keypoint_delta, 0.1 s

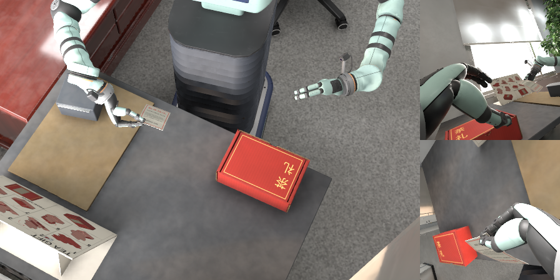R -195 1451 721, 97 8 -25, -18 89 -41, 0, tips 12 33 104, 17 40 105, 3 41 105. L 256 1438 808, -87 49 -1, 41 73 55, 66, tips 13 0 104, 18 -78 105, 4 -79 105. Base. Camera 2420, 0 91 42, 100 0 0

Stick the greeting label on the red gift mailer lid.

R549502487499493497497501493t504517493i499490495m501495497 L500500500502503502498497497t500500500i500500500m500500500 B500500500
